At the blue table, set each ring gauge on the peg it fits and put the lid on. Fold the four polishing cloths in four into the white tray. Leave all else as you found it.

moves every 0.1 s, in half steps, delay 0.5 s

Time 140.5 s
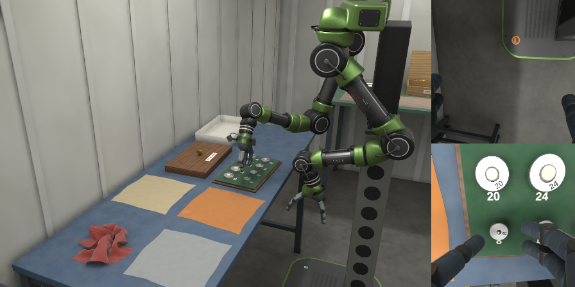C522 R526688638501600504541496591040t500471645i512528647m488528647e611655681 L588725596485598514586520454126t500575645i512426647m488426647e654634565

R427480587502512500500i500501500m500501500
R429480585502512500500t500499500i500502500m500501500
R429478585500514502500t500499500i500501500m500501500
R429480585500514502500t500498500i500501500m500502500
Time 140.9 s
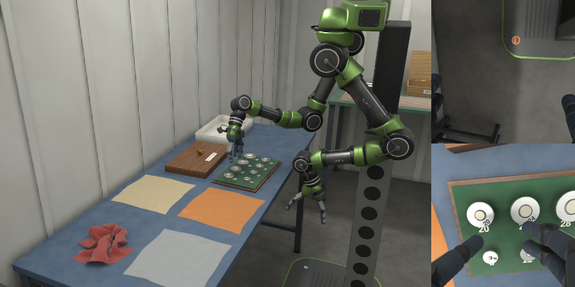C522 R515684651502600503547496588042t500470645i512529647m488529647e604652683 L587725596485598514586520454126t500575645i512426647m488426647e654634565

R429478585500514502500i500501500m500501500
R429478585502512500500m500501500
R429478585502512500500i500501500m500501500
R433480580500512502500
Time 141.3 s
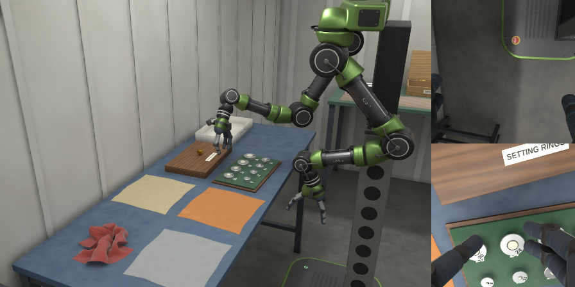C522 R502681666503600503554496584044t500469645i512530647m488530647e594648686 L587725596485598514586520454126t500575645i512426647m488426647e654634565

R454486558500510502500
hold
R496496508
hold
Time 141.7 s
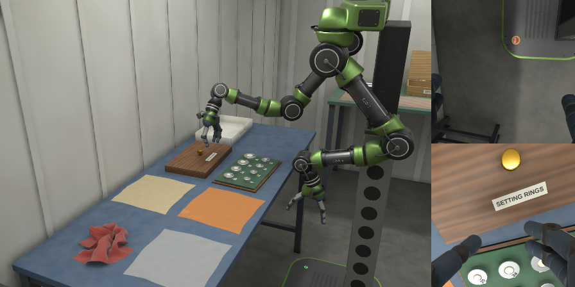C522 R489677681503600503560496580047t500467645i512531647m488531647e584641691 L587725596485598514586520454126t500575645i512426647m488426647e654634565

hold
hold
hold
R496512508
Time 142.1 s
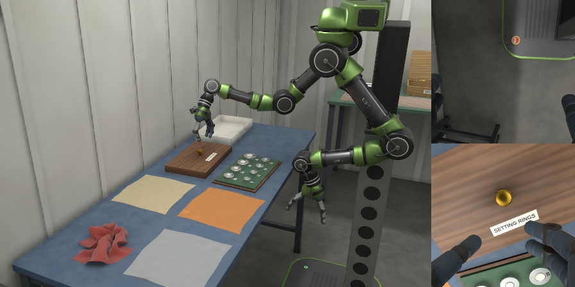C522 R482675690503600503564496576047t500467645i512531647m488532647e576635696 L587725596485598514586520454126t500575645i512426647m488426647e654634565

R489526516
R483538523
R481542525
R483542525
R483540525
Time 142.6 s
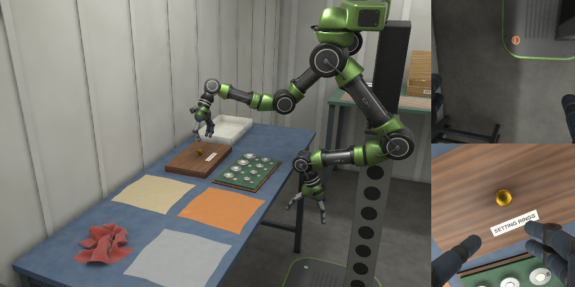C522 R481675690502600503564496576047t500467645i512531647m488532647e576635696 L587725596485598514586520454126t500575645i512426647m488426647e654634565

R489526516
hold
hold
hold
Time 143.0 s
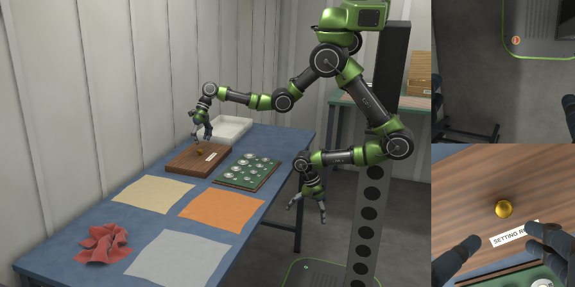C522 R479681693503600503564496576047t500467645i512532647m488532647e574633697 L587725596485598514586520454126t500575645i512426647m488426647e654634565

hold
hold
R502516502
R502532502
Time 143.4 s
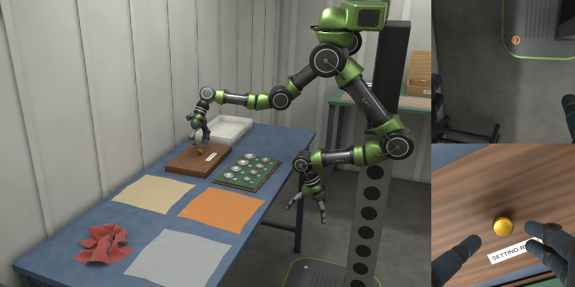C522 R476686696503600503564496576047t500467645i512532647m488532647e572631699 L587725596485598514586520454126t500575645i512426647m488426647e654634565

R502540502
R502536500
R502530500
R502528500
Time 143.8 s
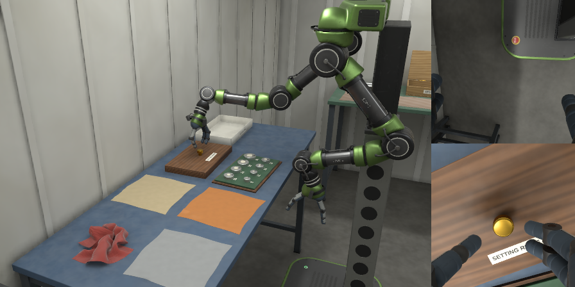C522 R476686696502600503564496576047t500467645i512532647m488532647e572631699 L587725596485598514586520454126t500575645i512426647m488426647e654634565

R502518500
hold
hold
hold
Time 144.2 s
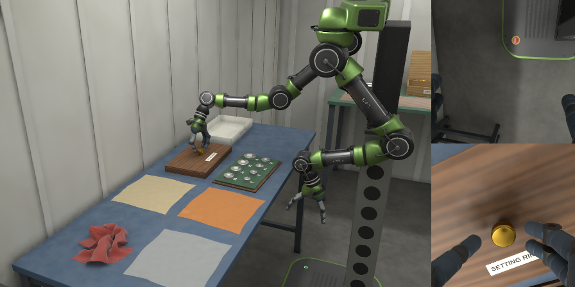C522 R476693696503600503564496576047t500467645i512532647m488532647e572631699 L587725596485598514586520454126t500575645i512426647m488426647e654634565

hold
hold
Rt500508500i500491500m500492500
Rt500512500i500488500m500488500
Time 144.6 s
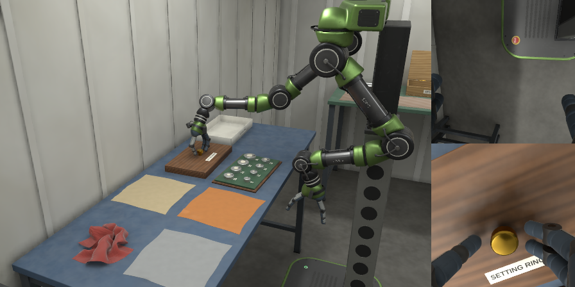C522 R476696696502600503564496576047t500467645i512532647m488532647e571630699 L587725596485598514586520454126t500575645i512426647m488426647e654634565

Rt500511500i500488500m500488500
Rt500511500i500487500m500488500
Rt500502499i500498499m500498499
Rt500510496i500493497m500493497
Rt500519491i500486493m500486494
Rt500525488i500481492m500482493
Rt500523489
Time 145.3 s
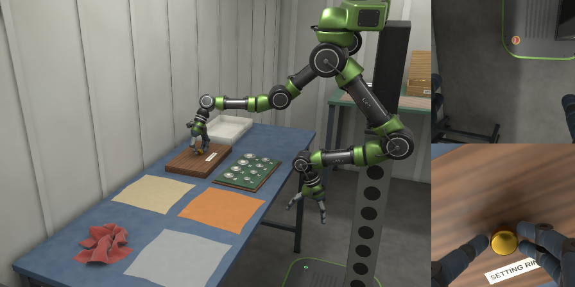C522 R476696696502600503564496576028t500477645i512522647m488522647e572630699 L587725596485598514586520454126t500575645i512426647m488426647e654634565

Ri500481493m500482493
hold
hold
hold
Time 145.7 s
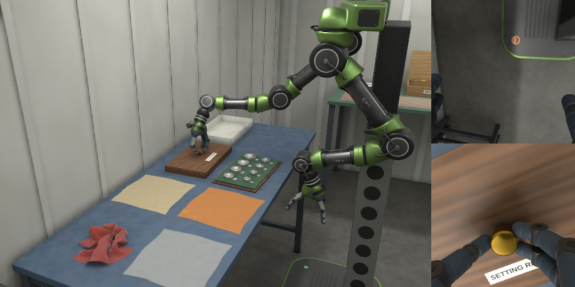C522 R476696696502600503564496576021t500480644i512518646m488518646e572630699 L587725596485598514586520454126t500575645i512426647m488426647e654634565

hold
R504494500
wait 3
R502490500
R502484500
R502476500
R502472500
